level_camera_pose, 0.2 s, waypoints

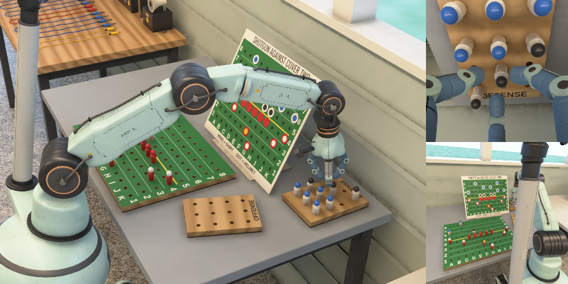R 326 996 1357, 12 99 2, 13 -4 99, 30, tips 0 -23 146, 20 12 146, -20 11 146. Base. Camera 1092, 0 55 84, 100 -1 0
R582749589512599502513496599030t500500500i500500500m500500500 B500500500

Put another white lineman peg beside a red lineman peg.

R585750593513599501513497599030t500499500i499500499
